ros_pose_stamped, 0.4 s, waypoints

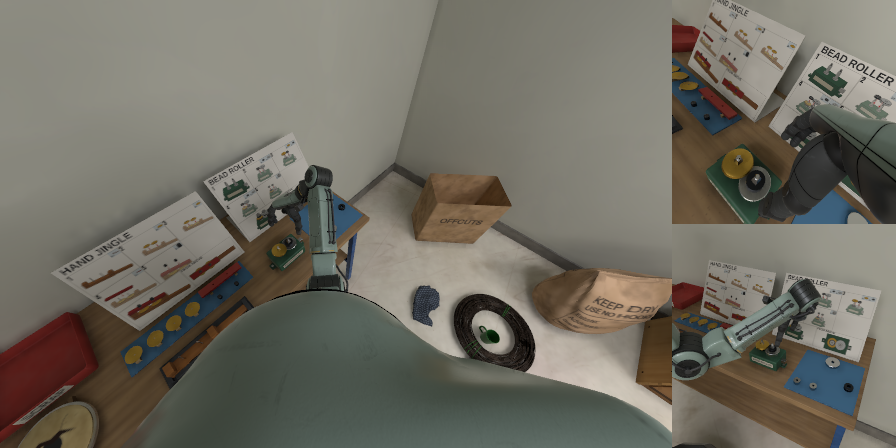R 607 71 132, -26 14 -96, 60 80 -5, 96, tips 20 0 149, 31 116 150, 8 115 150, -13 48 80. Camera 100 -16 841, 55 -12 -82, -21 -98 0
pose: {position: {x: 0.6072, y: 0.0706, z: 0.1319}, orientation: {x: -0.318, y: -0.936, z: -0.023, w: 0.147}}
gripper: {position: 0.0958}
thumb: {thumb_x: 0.0199, thumb_y: 0.0005, thumb_z: 0.1487}
index: {index_x: 0.0306, index_y: 0.1161, index_z: 0.1504}
middle: {middle_x: 0.0079, middle_y: 0.1147, middle_z: 0.1498}
ring: {ring_x: -0.0134, ring_y: 0.0482, ring_z: 0.0799}

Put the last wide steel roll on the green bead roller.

pose: {position: {x: 0.6831, y: 0.0144, z: 0.1316}, orientation: {x: -0.449, y: -0.888, z: -0.015, w: 0.095}}
gripper: {position: 0.0703}
thumb: {thumb_x: 0.0199, thumb_y: 0.0127, thumb_z: 0.1486}
index: {index_x: 0.0305, index_y: 0.0995, index_z: 0.1503}
middle: {middle_x: 0.0079, middle_y: 0.1027, middle_z: 0.1498}
ring: {ring_x: -0.0135, ring_y: 0.0481, ring_z: 0.0792}
